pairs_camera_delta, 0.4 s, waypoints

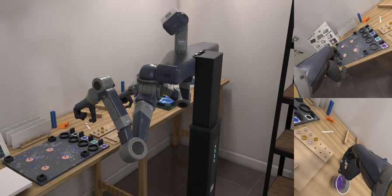R -138 63 2100, -1 93 36, -90 -17 40, 2, tips 18 34 106, 18 57 108, 7 44 64, -10 42 57, -22 41 51. L -276 110 1533, 0 93 37, 88 18 -45, 15, tips 17 -26 107, 17 -68 108, 6 -44 74, -10 -40 66, -21 -39 60. Base. Camera 934, 0 -93 -36

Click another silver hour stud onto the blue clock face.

R: position x=+80 y=-23 z=+87 rotation rx=+0.0 ry=+0.2 rz=-0.6 grip=-2 thumb thumb_x=+0 thumb_y=+5 thumb_z=-3 index index_x=+1 index_y=-7 index_z=-4 middle middle_x=+0 middle_y=+0 middle_z=+0 ring ring_x=+0 ring_y=+0 ring_z=-1 little little_x=+0 little_y=+1 little_z=-1 | L: position x=-1 y=+0 z=+0 rotation rx=+0.0 ry=-0.1 rz=+0.2 grip=+1 thumb thumb_x=+0 thumb_y=+0 thumb_z=+0 middle middle_x=+0 middle_y=+0 middle_z=-1 ring ring_x=+0 ring_y=+0 ring_z=+0 little little_x=+0 little_y=+0 little_z=+0 | base forward=+0 left=+0 turn_left=+0.0
